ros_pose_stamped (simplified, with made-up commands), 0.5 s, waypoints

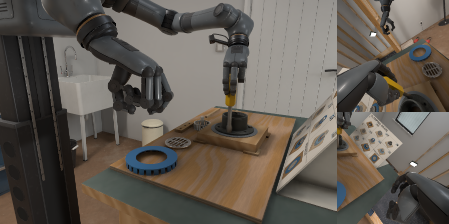R 481 -203 205, 1 0 -100, 99 16 1, 9, tips 17 29 107, 25 64 109, 6 44 75, -13 40 67. L 560 188 192, 1 1 -100, -15 99 1, 19, tips 17 -29 123, 25 -62 124, 6 -66 124, -13 -41 59. Base. Camera 690 -535 319, -41 87 -27, 91 42 0
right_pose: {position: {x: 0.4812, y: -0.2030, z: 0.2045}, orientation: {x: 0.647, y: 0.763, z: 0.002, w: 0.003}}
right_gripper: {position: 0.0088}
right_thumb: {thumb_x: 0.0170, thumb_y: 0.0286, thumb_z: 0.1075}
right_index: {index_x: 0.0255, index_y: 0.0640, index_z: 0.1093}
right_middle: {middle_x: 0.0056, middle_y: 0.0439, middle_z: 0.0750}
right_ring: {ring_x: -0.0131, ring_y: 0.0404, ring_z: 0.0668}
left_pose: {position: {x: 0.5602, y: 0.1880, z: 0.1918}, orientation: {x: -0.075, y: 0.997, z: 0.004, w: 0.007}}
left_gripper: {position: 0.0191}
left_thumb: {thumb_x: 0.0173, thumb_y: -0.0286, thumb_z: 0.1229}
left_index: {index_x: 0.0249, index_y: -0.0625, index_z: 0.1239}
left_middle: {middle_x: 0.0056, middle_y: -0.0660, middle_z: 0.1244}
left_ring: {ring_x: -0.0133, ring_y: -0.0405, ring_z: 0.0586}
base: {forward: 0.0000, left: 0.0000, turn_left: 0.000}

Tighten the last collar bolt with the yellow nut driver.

right_pose: {position: {x: 0.4818, y: -0.2031, z: 0.2043}, orientation: {x: 0.647, y: 0.763, z: 0.002, w: 0.002}}
right_gripper: {position: 0.0089}
right_thumb: {thumb_x: 0.0169, thumb_y: 0.0286, thumb_z: 0.1074}
right_index: {index_x: 0.0256, index_y: 0.0641, index_z: 0.1095}
right_middle: {middle_x: 0.0056, middle_y: 0.0439, middle_z: 0.0751}
right_ring: {ring_x: -0.0132, ring_y: 0.0404, ring_z: 0.0669}
left_pose: {position: {x: 0.5612, y: 0.1907, z: 0.1917}, orientation: {x: 0.457, y: 0.890, z: 0.004, w: 0.004}}
left_gripper: {position: 0.0044}
left_thumb: {thumb_x: 0.0193, thumb_y: -0.0495, thumb_z: 0.1160}
left_index: {index_x: 0.0239, index_y: -0.0535, index_z: 0.1209}
left_middle: {middle_x: 0.0056, middle_y: -0.0530, middle_z: 0.1194}
left_ring: {ring_x: -0.0134, ring_y: -0.0421, ring_z: 0.0569}
